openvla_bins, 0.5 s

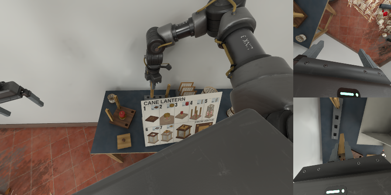R 36 -71 695, 0 59 81, 41 74 -53, 15. L -508 45 466, 0 59 81, -92 31 -22, 110. Base. Camera 713, 0 -59 -81

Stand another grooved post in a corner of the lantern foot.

58 168 107 127 56 29 1 128 128 128 128 128 128 255 128 128 128
